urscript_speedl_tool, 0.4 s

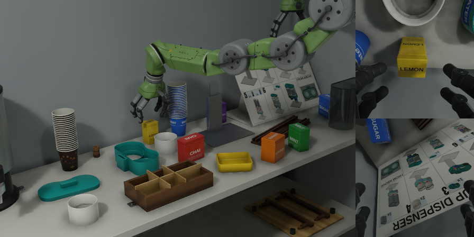R 446 395 1990, 0 100 0, -99 0 -13, 126, tips 18 -74 147, 18 74 147, -18 74 147, -18 -74 147. L -129 604 1668, -19 94 27, -81 0 -59, 74, tips 19 45 146, 18 -45 147, -18 -45 146, -18 45 146. Base. Camera 718, -1 35 94, 100 4 0

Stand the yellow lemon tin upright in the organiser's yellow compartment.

speedl(in_tool([0.000, 0.000, 0.000, 0.00, 0.00, 0.00]), a=5) # right
rq_move(0) # right
set_thumb([0.000, 0.000, 0.000]) # right
set_index([0.000, 0.000, 0.000]) # right
set_middle([0.000, 0.000, 0.000]) # right
set_ring([0.000, 0.000, 0.000]) # right
speedl(in_tool([-0.003, -0.002, 0.002, 0.01, -0.03, 0.00]), a=5) # left
rq_move(103) # left
set_thumb([0.000, 0.000, 0.000]) # left
set_index([0.000, 0.000, 0.000]) # left
set_middle([0.000, 0.000, 0.000]) # left
set_ring([0.000, 0.000, 0.000]) # left
set_base([0.000, 0.000, 0.000])
